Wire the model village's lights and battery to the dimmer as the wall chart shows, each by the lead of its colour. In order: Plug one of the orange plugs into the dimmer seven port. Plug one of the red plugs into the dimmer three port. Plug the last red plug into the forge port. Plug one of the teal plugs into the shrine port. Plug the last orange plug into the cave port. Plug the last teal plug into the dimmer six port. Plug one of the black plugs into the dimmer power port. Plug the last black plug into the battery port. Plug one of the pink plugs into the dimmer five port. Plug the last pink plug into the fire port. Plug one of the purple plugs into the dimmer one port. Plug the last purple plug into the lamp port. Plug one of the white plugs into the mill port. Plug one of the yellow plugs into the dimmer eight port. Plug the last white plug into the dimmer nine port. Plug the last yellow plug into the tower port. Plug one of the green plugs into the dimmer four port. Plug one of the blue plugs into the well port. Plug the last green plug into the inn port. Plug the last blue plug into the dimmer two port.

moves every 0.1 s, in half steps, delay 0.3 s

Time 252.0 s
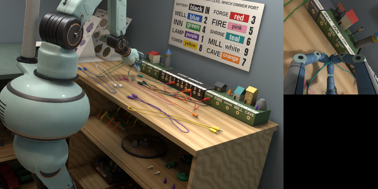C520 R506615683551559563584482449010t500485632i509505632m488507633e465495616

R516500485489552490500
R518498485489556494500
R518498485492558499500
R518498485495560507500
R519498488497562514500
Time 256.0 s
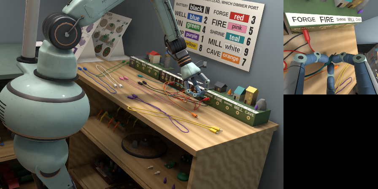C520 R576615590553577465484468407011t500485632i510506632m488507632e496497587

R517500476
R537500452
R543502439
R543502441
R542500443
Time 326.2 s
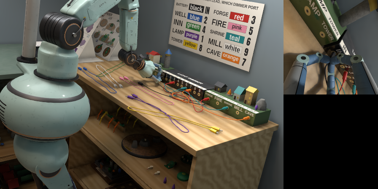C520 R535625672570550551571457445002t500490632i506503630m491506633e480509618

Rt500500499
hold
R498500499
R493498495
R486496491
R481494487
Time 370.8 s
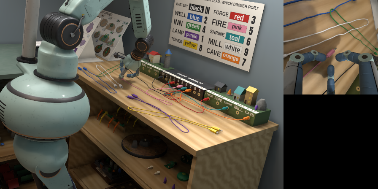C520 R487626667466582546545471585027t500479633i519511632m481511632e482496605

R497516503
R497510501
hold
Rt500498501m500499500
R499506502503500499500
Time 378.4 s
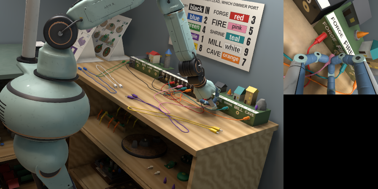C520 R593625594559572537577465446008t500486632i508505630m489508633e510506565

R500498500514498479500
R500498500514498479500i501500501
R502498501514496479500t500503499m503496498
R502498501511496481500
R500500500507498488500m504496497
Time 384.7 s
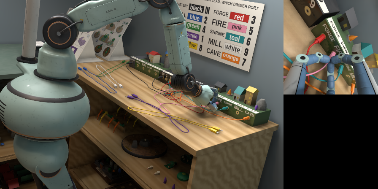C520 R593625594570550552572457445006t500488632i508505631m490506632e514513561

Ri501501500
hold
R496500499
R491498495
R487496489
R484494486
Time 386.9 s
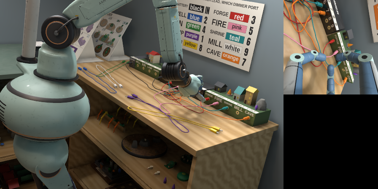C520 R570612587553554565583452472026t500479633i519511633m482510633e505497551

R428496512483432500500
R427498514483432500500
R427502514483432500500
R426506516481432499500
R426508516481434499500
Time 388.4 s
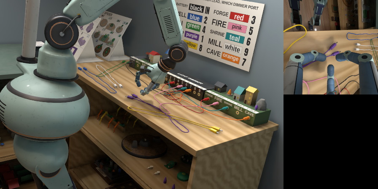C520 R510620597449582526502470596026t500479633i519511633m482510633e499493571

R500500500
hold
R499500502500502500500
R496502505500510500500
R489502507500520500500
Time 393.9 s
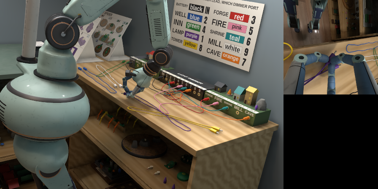C520 R496625598449582526502471596008t500486633i507504629m490508633e497492574

hold
R502488505
R507474511
R513460522499508502500
R518452532501520504500
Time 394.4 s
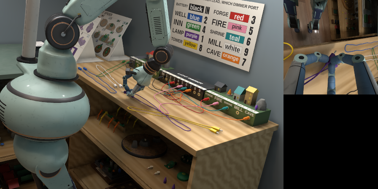C520 R496623598449582526502471596008t500486633i507504630m490509633e496491574

R525456543503538510500
R529466549504552512500
R532472552503560514500i498499499m505494495
R531478554503564514500t500505497
R530482553504564512500i497499499
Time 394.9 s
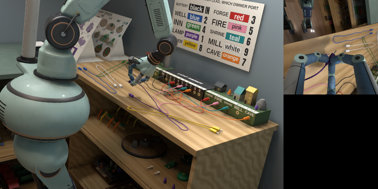C520 R501612607451579536523471593008t500486633i507504630m490509633e491486573

R530486553506562513500
R531490554506562513500
R531496556503564514500
R529500555503564514500
R529504555504564512500
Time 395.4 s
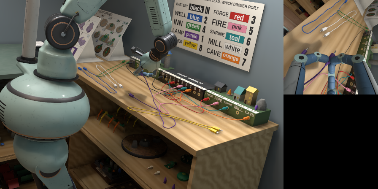C520 R510607622471573562573475564007t500486633i506504629m490509633e489484572

R530508553504564512500
R528512553504562512500
R528518553502560511500
R527520550502558511500
R527522550503556510500t500505496i500499500m505493495
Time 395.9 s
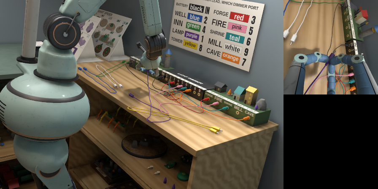C520 R519607638502569573598486511006t500486633i506503629m490509633e486483577

R525524547503554510500
R524526545503552510500
R524528545503550510500
R523532542501542509500
R523536536500532506500
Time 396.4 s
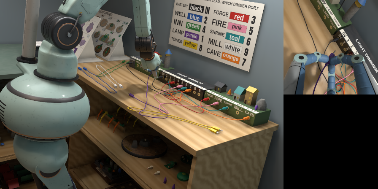C520 R527612652531569566592497460006t500486633i506503629m490508633e484487590

R526538529499518504500
R526536522500506500500
R522528516
R516520510500502500500i500501501m504493496
R507510505t500504497i502501502m502494497
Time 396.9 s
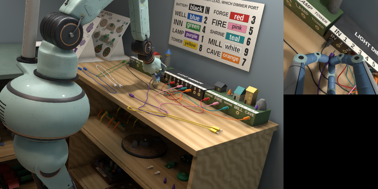C520 R534622661544571556577503436007t500486633i506503629m490508633e484495602

hold
Rt500505497
hold
Ri499500500
R505500504500504500500t500504498i500501500
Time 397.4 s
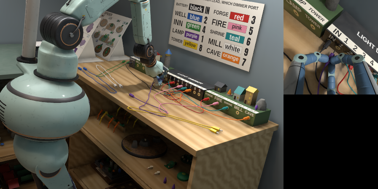C520 R537625663544570556576503435008t500485633i507504630m490508633e487500604

R511498506497506501500m501495497
R512498507m502494497
R511498506m502495498
R507500505t500503498m502495498
R505500504503500499500
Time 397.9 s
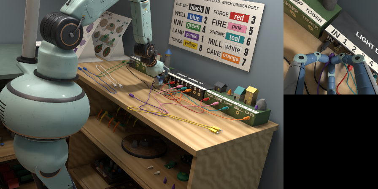C520 R538625664545571554574503433008t500486633i507505631m490508633e486500605

R503500503508500490500m503495497
R502502501511498481500
R500502500515498478500
R500498500515498478500
R499500502515498476500m503496498
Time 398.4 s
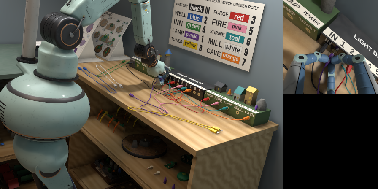C520 R540625665549567556575502433009t500486633i507505631m489508633e487501605

R499500502515498478500
R500502500509498486500
Rm504497497
R500500500501500498500
hold
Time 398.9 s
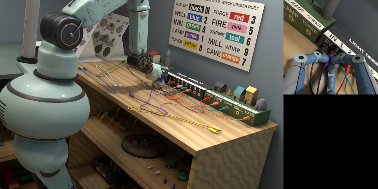C520 R540624665559548565576495435009t500485633i507505631m489508633e490508609

hold
Ri499499500m504496497
Rt500504498i499499499m504495497
R503500503
hold
R505500504i499499499m505495496
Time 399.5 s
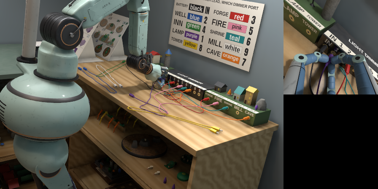C520 R540624665560547565576494435009t500486633i507505631m489508633e490509609

R505500504t500505497i498499499m506494495
R507500505t500506497m507494495
R507500505t500506496i497498498m508493494
R507500505t500507496i497498498
R507500505t500508496i496498498m509492493
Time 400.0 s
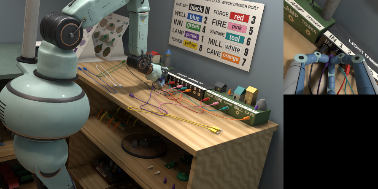C520 R540624666559547565576494435007t500486633i506503630m489508633e490509609

Ri496498498
hold
Rt500508495m510492493
hold
hold
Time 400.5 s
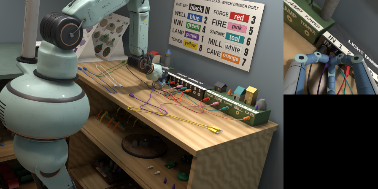C520 R541624666559547565576494435006t500486633i505503629m489509633e490510609

R502502501t500506496i499499499m507493494
R500502500t500501498i505503502m501497497
Rt500498499i509505503m497499499
Rt500497500i510505504m496499500
Ri506503503m496499500
Rt500497500m497499500
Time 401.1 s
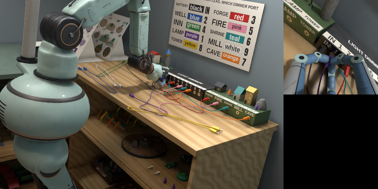C520 R541624666559547565576494435006t500486633i505503629m490509633e490510609

Rt500498500i501501500
R498500499m500500499
R491500495m501500500
R484500490t500499501
R486502493501496498500t500500501
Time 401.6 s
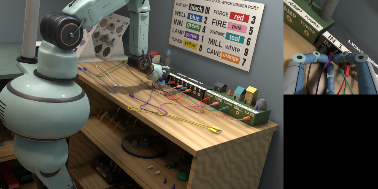C520 R541624666559547565576494435017t500483632i514508633m485508633e490510609

R491504497501492496500t500501500
R494504498
hold
hold
Rt500505500i496498500m504498500
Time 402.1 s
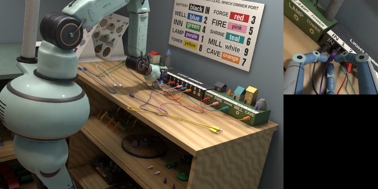C520 R538625664558546567578493437017t500483633i515509632m486508633e491510609

hold
Ri496497500m504498500
Rt500505500i496497500m505497500
Ri496497500
Rt500505500i496498500m505497500
Rt500500499i495498500m500500499
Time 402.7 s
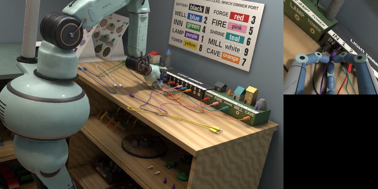C520 R538625664558546567578493438009t500488633i511507633m489506633e491510609

Rt500501499i499500500m502499499
Rt500504497i496498497m505497496
Rt500506497i495497496m508495495
R502500501i495497496
R509500505i497498498
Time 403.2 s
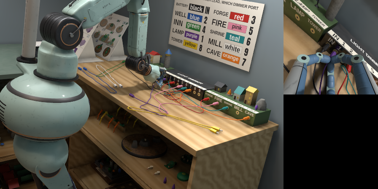C520 R538625664558546567578493438004t500490633i507504633m490506634e491510609

R516500510i497498498
R517500512t500506496i496498497m508495494
R517500512m509494494
R517498512i495497496
R515500512t500507496m510494494
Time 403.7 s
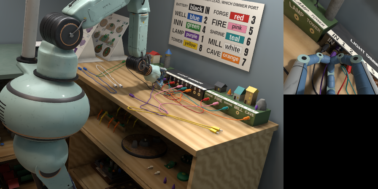C520 R538625665558546567578493438001t500490633i505503631m491505634e491510609

hold
R513500511
hold
hold
R506502506
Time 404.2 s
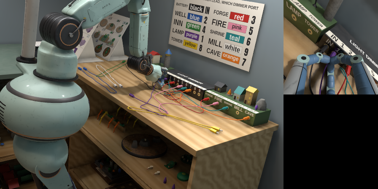C520 R540625665558546567578494438001t500490633i505503631m491505633e491510609

R499500502m509495494
R499502502t500503497i499500498m505497496
Rt500494499i507504500m496502498
Rt500489500i513507502m491505499
Rt500487501i513507502m489505500
Rt500489501i509505502
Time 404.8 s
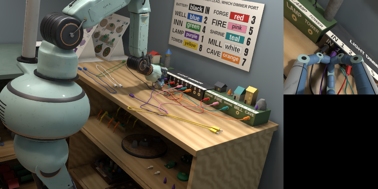C520 R539625665558546567578493437001t500490633i505503631m492506633e491510609

Rt500493500
Rt500495500m496501501
Rt500497500m496501501
R495502496t500499501
R492502493
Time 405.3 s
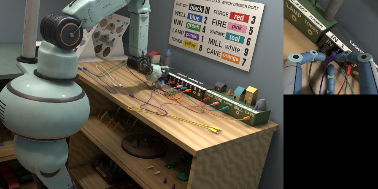C520 R540625666558546567578493438027t500477632i518510633m483510632e491510609

R485498488502500501500t500501501
R481496487
R486496491t500503500m498500500
hold
Rm501500500
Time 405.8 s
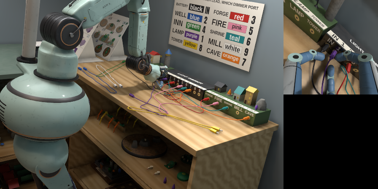C520 R537624664558546567578494438030t500476633i519510633m480511633e491510609

Rm502499500
R498498499
R490490492
R481478482
R467464469498496499500
R459456455496490499500
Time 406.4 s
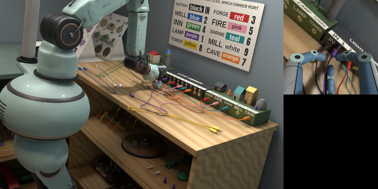C520 R536624663558546568578494438027t500478633i519510633m481511633e490509608

R463462444493478495500
R469472440488462491500
R475480434483450489500
R478484430481446489500
R480488433481444487500
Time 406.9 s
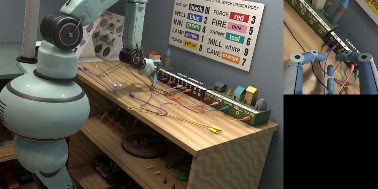C520 R527614652551547572585489448027t500478633i519511633m481510633e488499601

R480492433481442487500
R480496431481442489500
R480500431481442489500
R478504430479440488500
R481506429479440488500
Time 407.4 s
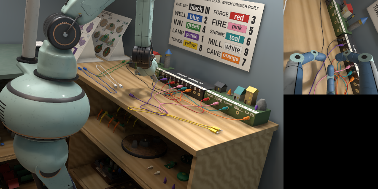C520 R520611634518556581596473497027t500478633i519511633m481510633e493490580

R480508427477438487500
R478512426477438487500
R478518426478438485500
R480524431478440485500
R482532451482452491500
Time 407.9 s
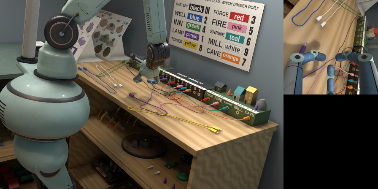C520 R513612615483571569578467553027t500478633i519511633m481510633e493486568

R485542471487468495500
R491540490492484497500
R494530500
R497516503
hold
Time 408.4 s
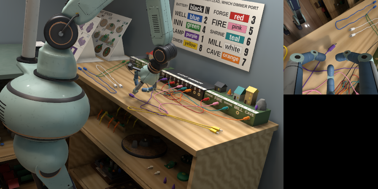C520 R507621601466581547546471584027t500478633i519511633m481510633e495488567

R500500500
hold
R499502502
R492504510
R484508522501498498500
R478514530
R480518533
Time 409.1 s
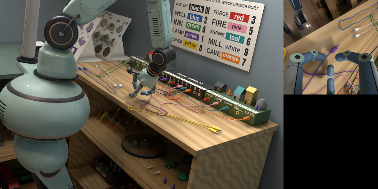C520 R507624601466582546545471584027t500478633i519511633m481510633e497490568

R485522524
R491524512
R496522505
R497516503
R499510502
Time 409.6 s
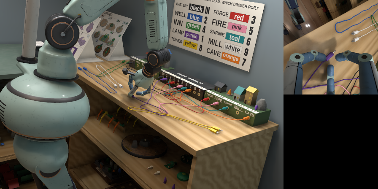C520 R502628608466582546544471585027t500478633i519511633m481510633e498493573

hold
hold
Rt500504501i496498500m504497500
hold
Ri495498500m504497500
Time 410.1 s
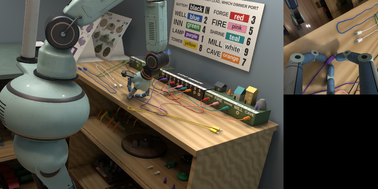C520 R501631609466582545544472585026t500480632i519511633m482511633e499495575

Rt500504501i495497500m504497500
Ri496497500m504497500
Rt500504501i496497500m504497500
Rt500499500i499499499m500499499
Rt500501498i496498497m502498497
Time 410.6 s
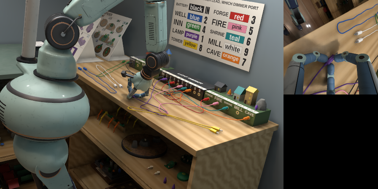C520 R501631609466583545544472585018t500483632i515509633m486509633e499495575

Rt500502497i495498496m504498496
R501498503i495498497m504498497
R502490501t500503499i496499499m504497498
R500478500
R500472500i501500501m502496498
